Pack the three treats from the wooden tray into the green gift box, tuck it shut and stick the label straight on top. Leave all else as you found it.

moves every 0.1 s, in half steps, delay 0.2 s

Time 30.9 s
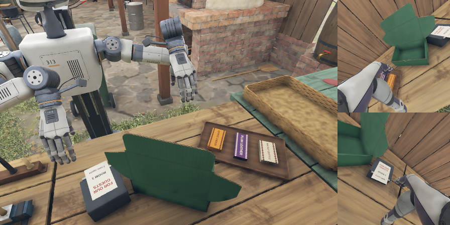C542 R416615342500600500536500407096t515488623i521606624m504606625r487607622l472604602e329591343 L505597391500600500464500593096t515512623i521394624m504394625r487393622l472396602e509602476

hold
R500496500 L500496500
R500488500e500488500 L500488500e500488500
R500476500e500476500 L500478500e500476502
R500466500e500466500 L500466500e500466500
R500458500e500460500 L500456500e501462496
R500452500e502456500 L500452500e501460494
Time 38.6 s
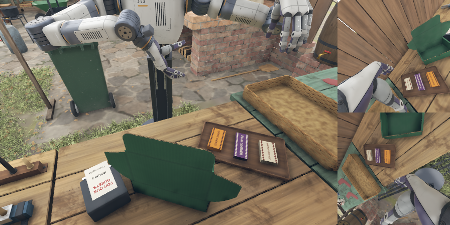C542 R510571408590512542499597475096t515488623i521606624m504606625r487607622l472604602e387550414 L579549387500600500503500600096t515512623i521394624m504394625r487393622l472396602e615555463

R505474456627570470500e471518519
R492490436629570474500e473518518
R480508425627568474500e475514518
R466530419626568477500
R454552420624568479500
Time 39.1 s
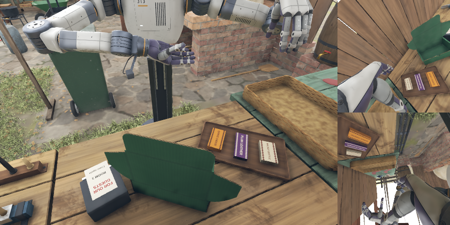C542 R512563395591477464542562566096t515488623i521606624m504606625r487607622l472604602e380554419 L579549387500600500503500600096t515512623i521394624m504394625r487393622l472396602e615555463

R445570426621568480500
R439582437614566479500
R434590451604564481500
R433592465595562486500
R434592479585560488500e485506514
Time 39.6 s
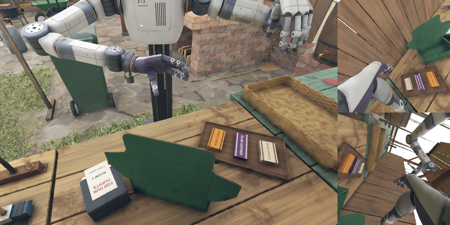C542 R496583374551535421586476544096t515488623i521606624m504606625r487607622l472604602e374557423 L579549387500600500503500600096t515512623i521394624m504394625r487393622l472396602e615555463

R437586493576554490500e486506513
R441578501563548490500e486506513
R450566505552542493500e490502508
R459552509542536497500
R467540509533528499500
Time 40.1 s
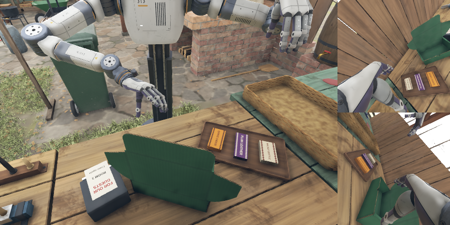C542 R478607371522581446587458472096t515488623i521606624m504606625r487607622l472604602e370559428 L579549387500600500503500600096t515512623i521394624m504394625r487393622l472396602e615554463

R479526507520518500500
R491514504510508500500
R497504503504502499500
hold
hold
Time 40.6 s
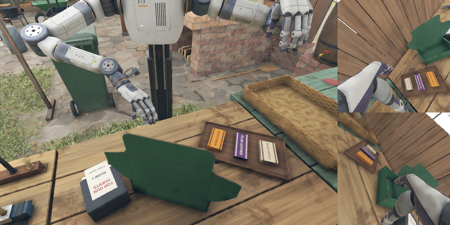C542 R471616374515591462579466449096t515488623i521606624m504606625r487607622l472604602e368560429 L579549387500600500503500600096t515512623i521394624m504394625r487393622l472396602e614555463

R502494483503500505500t500502501i500498501m500498500r500498500l500498501
R505488464511500512500t500504501m500499500r500494500l500496502
R505484448516496519500t500514503i500493502m500496500
R507484439519492522500t500508501i500491501m500490500r500491500l500495503e563388441
R507492437516490519500t500512500i500488500m500488500r500488500l500495503e569394450 Le500500502
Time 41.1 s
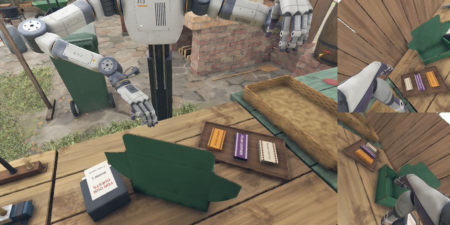C542 R472614369510594467580473447096t515491624i521604625m504605625r488603622l472601604e371555425 L578549387500600500503500600096t515512623i521394624m504394625r487393622l472396602e614555463

R504502442513488514500i500491499m500488500r500488500l500495503e568416463
R500510445513488512500t500508499i500491499m500488500r500488500l501491504e563446472
R504514442510486510500t500511500i500488500m500488500r500488500l501490503e551494479
R506524443510482506500t500506500i500493500m500492500r500496500l500491502e537550484
R507530447509480504500t500509500i500495500m500499500r500497500l500492500e532576487
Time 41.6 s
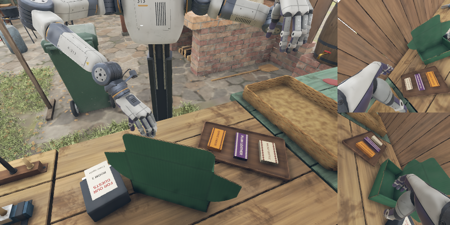C542 R472614353497598480588493454066t515507624i521587625m504587625r488586622l472592608e388532413 L579549387500600500503500600096t515512623i521394624m504394625r487393622l472396602e614554463

R504530454507482505500t500503500i500495500m500495500r500495500l500496500
R505528464505484503500t500503500i500495500r500495500l500496500
R503522475505486503500t500503500i500496500m500495500r500496500l500496500
R501518487504488501500t500505500i500498500m500499500
R501508494t501515497i500492499m500497499
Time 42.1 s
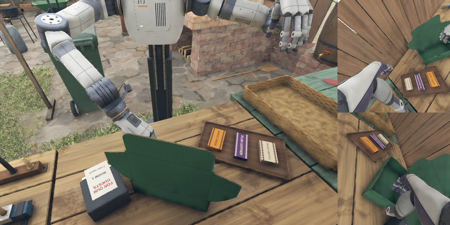C542 R474622341496599487595499468047t515515625i521577625m504578625r488577622l473581609e398547410 L579549387500600500503500600096t515512623i521394624m504394625r487393622l472396602e614555463

Rt500504500i500497500m500498500
Rt500497500i500501500
hold
R500504500t500497500i500501500m500498500r500498500l500498500
R495520497500498500500
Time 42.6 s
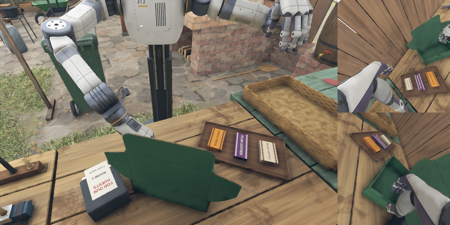C542 R474623340497599488596500472039t515521624i521574625m504576625r488577622l473579609e401551410 L578549387500600500503500600096t515512623i521394624m504394625r487393622l472396602e614555463

R492534493t500499500i500500501m500499500r500496500l500496500
R494536493t500505500i500498500m500499500
R497530495t500504500i500495500m500496500r500496500l500496500
R498528498
R500524498t500504500m500498500
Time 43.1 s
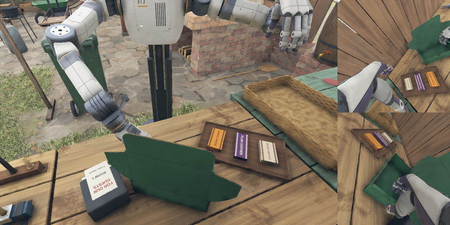C542 R473630339497599488596500473037t515521624i521573626m504574625r488573622l473575609e403556410 L579549387500600500503500600096t515512623i521394624m504394625r487393622l472396602e614555463

Rt500499500
R500504498t500505499i500497499m500498499
R500500500t499500500i500499500m500499500r500499500l500499500
Rt500503500i500496500m500496500r500495500l500495500
Rt500502501m500496501r500495500
Rt500503500i500496500m500496500r500495500l500495500
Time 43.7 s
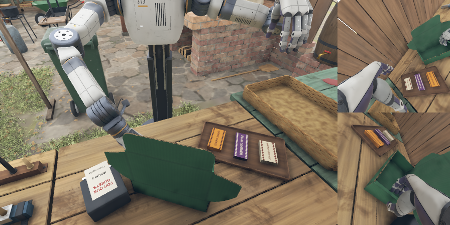C542 R472634339497599488596500473028t515526624i521568625m504570625r488570622l473572609e405559410 L579549387500600500503500600096t515512623i521394624m504394625r487393622l472396602e614555463

Rt500504500i500495500m500495500r500495500l500495500
Rt500504500m500495500r500495500l500495500
Rt500504500i500495500m500495500r500495500l500495500
Rt500504500i500495500m500495500r500495500l500495500
Rt500504500i500495500m500495500r500495500l500495500
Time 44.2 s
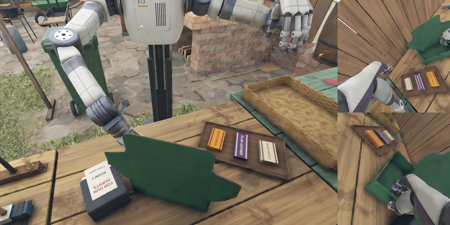C542 R472634339497599488596500473018t515530624i521562625m504563625r488562622l473564609e405559410 L579549387500600500503500600096t515512623i521394624m504394625r487393622l472396602e614555463

Rt500504500i500495500m500495500r500495500l500495500
Rt500499500i500495500m500495500r500494500l500495500
Ri500499500m500495500r500497500l500495500
Rt500505499i500498499m500499499l500495500
Rt501514497i500496498m500500499r500498499
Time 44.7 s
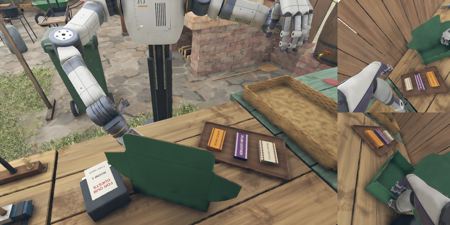C542 R472634339497599488596500473008t515533625i521556626m504556626r488555622l473557609e404559410 L579549387500600500503500600096t515512623i521394624m504394625r487393622l472396602e614555463

Rt501520494i499492497m500499498
R498500509500506500500t501519493i499491496m500496498r500497499e488484501
R495500524500514502500i499489496m500495498r501496498l500499500
R489500535500522502500t502517494
R487500544500526500500
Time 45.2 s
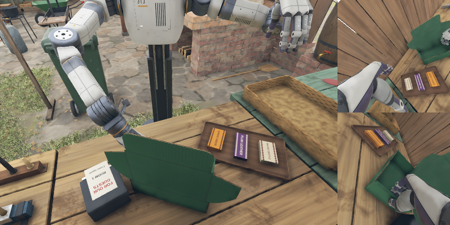C542 R472634340497599488596500472005t515535624i520555625m504556625r487555622l473552609e404558410 L579549387500600500503500600096t515512623i521394624m504394625r487393622l472396602e614555463

R485500546500528498500t501517494r500497499
R481500545500530500500
R475500546502526500500e475446506
R469500546502518500500e456482516
R459500539500504500500
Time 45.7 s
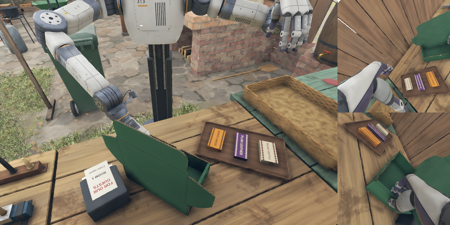C542 R468634350493599488587500450005t516535624i521555625m504555625r487554622l473551609e396543410 L578549387500600500503500600096t515512623i521394624m504394625r487393622l472396602e614555463

R455500530500490498500e451502521
R458500521502480500500e459500519
R467500517502474502500
R474500512500472502500
R478500511500470500500
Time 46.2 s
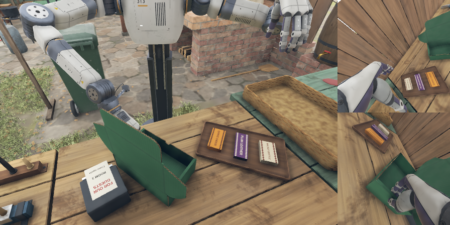C542 R458634360494599489587500451005t516535624i521555626m504554625r487553622l473551609e384541415 L578549387500600500503500600096t515512623i521394624m504394625r487393622l472396602e614555463

R482500510500470498500
R484500510500470500500t499517494i500488495m500498499r500499500
R488500511498470500500
R494500511498470500500
R496500511500474500500
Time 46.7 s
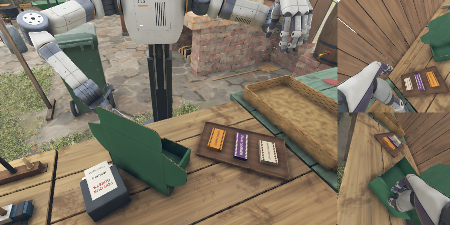C542 R453634363497599488597500475004t517535624i521556626m504553625r488551621l473551609e376548420 L578549387500600500503500600096t515512623i521394624m504394625r487393622l472396602e615554463

R498500511500478500500t498516495r501498499
R500500508500486500500t499508498i499494498m500499500r500499500
Rt500499500i500499500m500501500r500501500e505496495
Rt500498500i500502500m500503500r499504500l500503500
Rt500496500i500504500m500505500r500506500l500505500
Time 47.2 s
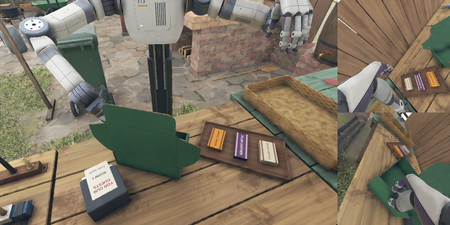C542 R452634366500599487600500496005t517535624i521556626m504554625r488551621l473551609e375553422 L579549387500600500503500600096t515512623i521394624m504394625r487393622l472396602e614554463

Rt499489499i500513499m500511500r500514501l500517500
Rt498485499i500515499m500511500r500517500l500516500
Rt498491500i500511500m500512501l500513500
Rm500508500r500508500l500509500
Rt499501500l500506500
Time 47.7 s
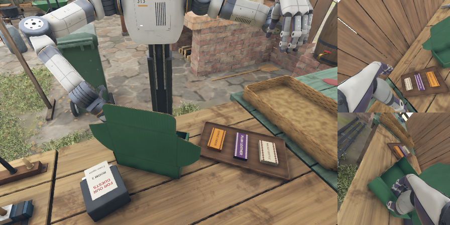C542 R452634366500599487600500496026t516525624i521568625m504564625r487564622l473565610e375553422 L579549387500600500503500600096t515512623i521394624m504394625r487393622l472396602e614554463

hold
Rt500501500
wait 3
Lr500503501
Li501500500m501500500r500525500l501510505
Li502500500m502500500r501555484l504540505
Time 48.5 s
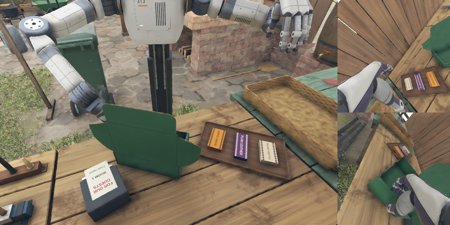C542 R452634366500599487600500496035t515522624i521572626m504572625r487572622l473574609e375553422 L579549387500600500503500600096t515512623i521394624m504394625r487393622l472396602e615554463

Li502500500r502559458l507562483
Lr502538446l506552457
Lr502513462l503524456
Ll500503473
Lr500500496l500500493
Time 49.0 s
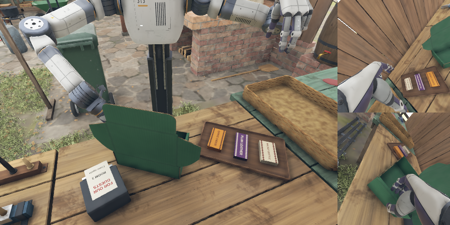C542 R452634366500599487600500496035t515522624i521572626m504572625r487572622l473574609e375553422 L579549387500600500503500600096t515512623i523394624m506394625r489460575l479462577e614554463

R500496500500502500500 L500506498500498500500l501500498
R500478500502510498500 L496526491502488500500l501500498
R500456500501520496500 L494548481502478500500
R498428498503536493500 L493564475502472498500
R494410499505550493500e472412512 L492572473502466498500t500499500i500502501
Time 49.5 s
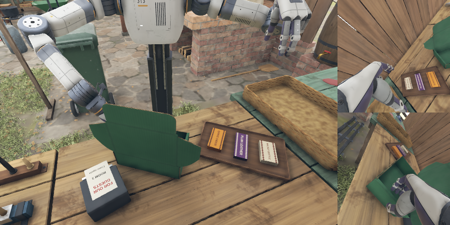C542 R452631366500599488600499491035t515522624i521572626m504572625r487572622l473574609e374551422 L578553385500600501497499600096t515512623i523394624m506394625r490460566l479461561e614555463

R488402503509556492500e475398518 L491576475502464500500t500495502i500505502m500503501r500500499l500499499
R479402507510558492500e480398523 L491580475500464502500m500505500
R463408510513556495500e477406534 L492586473500464500500
R450416517514552497500e467428546 L492590471500462500500t500494501m500501500
R434430527510546500500e446466563 L490596472500462500500t500483502i500506501m500505500r500500498l500500498
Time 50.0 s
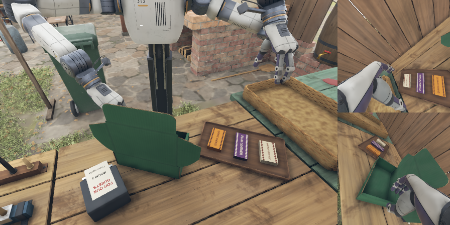C542 R448607367502600493585495447035t515522624i521572626m504572625r487572622l473574609e368529426 L576573379499600502466498594094t515508624i523399626m506398626r490460566l479461559e611563460

R425448539504542501500e435490576 L488596474498464500500t500496500i501502500r500500501l500500501
R419464550492544500500 L487600476498464500500i501501499r500500501
R423480560483548496500 L489600476500464500500t500503499i500500499m500505500
R436492563476552491500 L489600476500462500500t500500499i500502499
R449498558473552489500 L489598476500462498500t500497500i500504500m500505500
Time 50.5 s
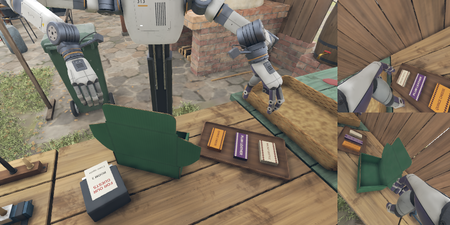C542 R430592377501600493555494417035t515522624i521572626m504572625r487572622l473574609e354520444 L573599371498600501436498577082t515500625i524403626m506403625r490460566l478461560e604576456

R460500552473548489500 L489594478500464498500i500504500
R469502544477540489500 L491588479500464498500t500497500i500505500m500504500
R477502534482530492500 L492580483500466498500i500504500
R485500524489520494500 L491566488499468496500t500494500m500504499r500500499l501500499
R492500512 L494546491499472496500t500501500i500500499m501500500r501500500l501500500e467518481
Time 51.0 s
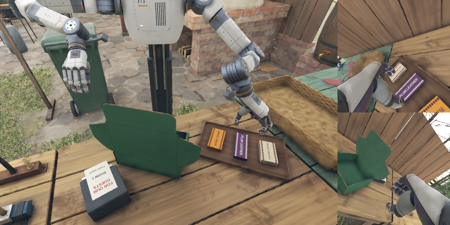C542 R418591390503595470515470406035t515522624i521572626m504572625r487572622l473574609e341533466 L571624365498600501414498551073t515497625i524409626m506410625r490460566l478461560e591589450

L496528493500478498500t500493500i500504500m500503500r500500499l500500499
R500502500500500500500 L499512496t500502500i500501500m500499500r500500501l500501500
L500504500500496500500m500499500
Li500498500
Li500499500
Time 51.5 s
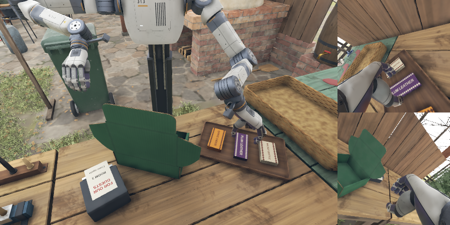C542 R416591392503594466508466406035t515522624i521572626m504572625r487572622l473574609e340536469 L569633364500600500406500534066t515493625i524412625m506412625r490460566l479461559e583594446

L500504500l500499500
L500522500
L498538500i500501500
L498542500t500496500i500503500m500503500r500500499l500500499
L500538500t500497500i500504500m500504500l501500500
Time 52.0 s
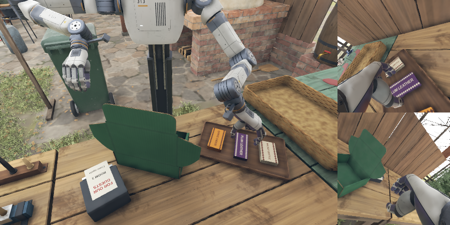C542 R416591392503594466508466406035t515522624i521572626m504572625r487572622l473574609e340536469 L569636364500600501406500533070t515496625i524411625m506411625r490460567l478461560e583595446

L500534500t500497500
L498526500m500501500
L500514500t500494500i500503500m500503500r500500499l500500499
Lt500499500i500501500m500501500r500499500l500501500
Lt500495500i500503500m500504500r500500499l500500499
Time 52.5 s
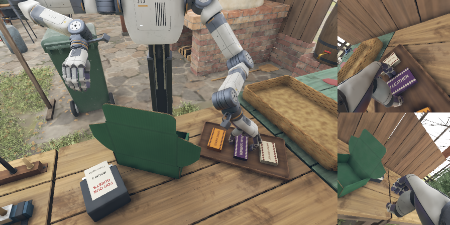C542 R416591392503594466508466406035t515522624i521572626m504572625r487572622l473574609e340536469 L569645364500600501406500533063t515493625i524415625m506414625r490460566l479461559e581598448

Li500505500m500505500r500500501l500500501
Lm500505500
Lt500497500i500505500m500505500
Lt500497500i500505500m500505500
Lt500496500i500505500m500505500
Lt500501500i500505500m500502500
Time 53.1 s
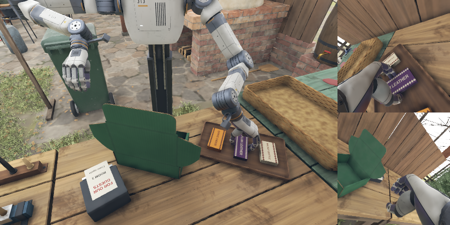C542 R416591392503594466508466406035t515522624i521572626m504572625r487572622l473574609e340536469 L569645364500600500406500533051t515487625i524421625m506421625r490460566l479461560e581598448

Lt500496500i500501500r500500499
Lt500491499i500502500m500503499r500500497l500500498
Lt501486498i499503499m500504498l501500497
Lt501488498i499504499r500500497
L500496500t501487498i499507499m500507499r500500497l501499497
L500478500t500489498i500508499m500508499r500500497
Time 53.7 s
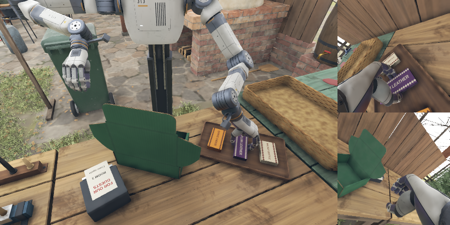C542 R416591392503594466508466406035t515522624i521572626m504572625r487572622l473574609e340536469 L569645364500600500406500533045t515484625i524424625m506424625r490460564l479461557e581598448

L500460500r500500497l500500498
L500446500r500500497l500500498
L498446500e512482491
L500466500t501487498i499506499r500499497l500499498
hold
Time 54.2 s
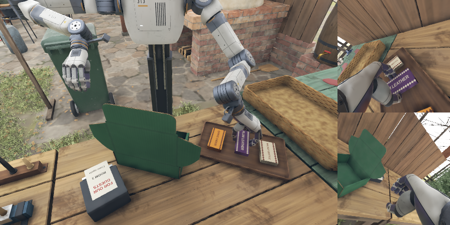C542 R416591392503594466508466406035t515522624i521572626m504572625r487572622l473574609e340536469 L569636364500600500406500533045t515485624i524425625m506425625r490460559l479460554e582596447

hold
L498500498500502500500r499499499l500499498
L485494495500510500500
L467488489500522500500
L441482484500532500500r500498499
L422476482500536500500
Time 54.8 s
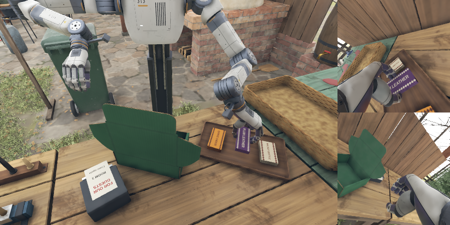C542 R416591392503594466508466406035t515522624i521572626m504572625r487572622l473574609e340536469 L568633363500600500407500536045t515485624i524425625m506425625r490459557l478459551e583594446

L410472483500536500500
L405470486500536500500e475496471
L402468491500536500500e475494471
L401466495500536502500e471496471
L402468499500536502500e468498474
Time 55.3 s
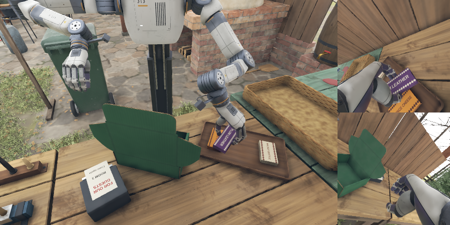C542 R416591392503594466508466406035t515522624i521572626m504572625r487572622l473574609e340536469 L548627359501600500423500564045t515485624i524425625m506425625r490457556l478458551e578594441

L404472500500536500500e468498474
L404476502500536500500e468498474
L405480504500536500500e466498477
L409488505500536502500e467498481
L413494505500536502500e470498484
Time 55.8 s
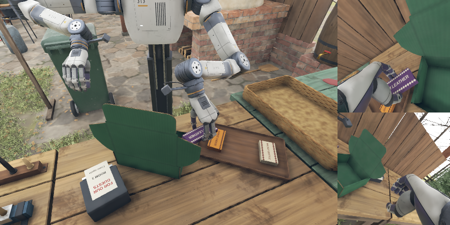C542 R416591392503594466508466406035t515522624i521572626m504572625r487572622l473574609e340536469 L522619359501600500448500586045t515485624i524425625m506425625r490457556l478458551e569593433

R500500500 L417504504500536500500e470500486
L423512502498536500500e473502489
L426524500500536502500e476506493
L432536498500536502500e477508497
L438550495500538500500e482508500
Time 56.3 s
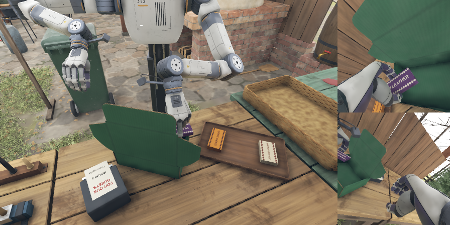C542 R416591392503594466508466406035t515522624i521572626m504572625r487572622l473574609e340535469 L498619360501600500480500598045t515485624i524425625m506425625r490457556l478458551e561593428

L445562493500536500500e484508501
L457568489500534502500
L467568489498530502500
L479558490498524500500
L492544493498516500500
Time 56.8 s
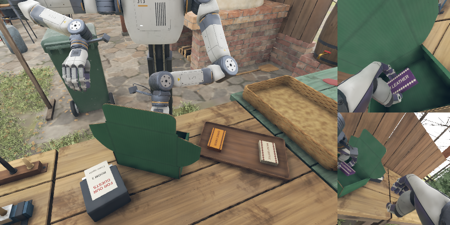C542 R416591392503594466508466406035t515522624i521572626m504572625r487572622l473574609e340536469 L483633358501600501513499599045t515485624i524425625m506425625r490457556l478458551e555595428

L499530496500508502500
L500522500
L500516500500500500500
L500514500t501491499i500504499m500505498
L500508500t500497500i500502500m500502500
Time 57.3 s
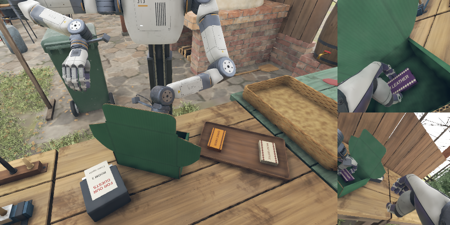C542 R416591392503594466508466406035t515522624i521572626m504572625r487572622l473574609e340536469 L480644357500600500526500597045t515485624i524425625m506425625r490457556l478458551e554597429

L500502500t500501500i500499500m500499500
Lt500503500i500497500m500497500
Lt500504500i500495500m500495500
Lt500509500i500490500m500489500r500502504l500501504
Lt500505500i500492500m500491500l500501503
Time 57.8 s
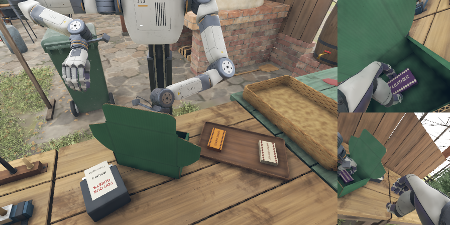C542 R416591392503594466508466406035t515522624i521572626m504572625r487572622l473574609e340536469 L480646357500600500526500597049t515487624i524423625m506423625r490457556l478458551e553597430

Lm500495500r500502507l501502506
Lr500500504l500501503
Lr500500504
Lr500500502l500500502
Lr500500502
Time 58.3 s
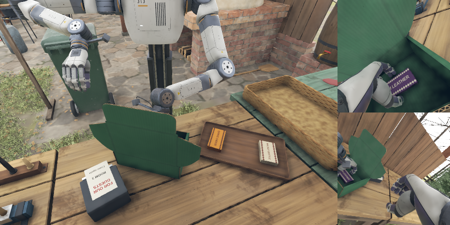C542 R416591392503594466508466406035t515522624i521572626m504572625r487572622l473574609e340536469 L480646357500600500526500597064t515493624i524414625m507414625r490459562l478461556e553597430

Lr500500502
Ll501500502
Lr500501501
L500496500500498500500
L506470501500490502500
L513442501500480502500
L528426504500470502500
